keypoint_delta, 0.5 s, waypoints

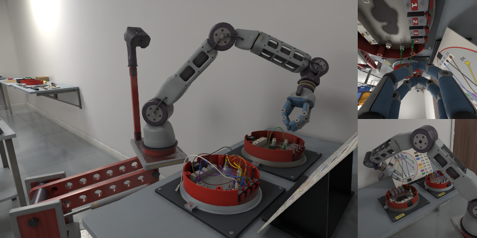R 402 261 820, -49 74 -46, 68 0 -73, 0, tips 18 -5 147, 18 7 147, -18 8 146, -18 -4 147. Base. Camera 414, -1 27 96, 100 2 0

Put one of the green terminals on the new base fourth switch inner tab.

R504548503497494497497494497t500515492i500480488m500481489r500519488 B500500500
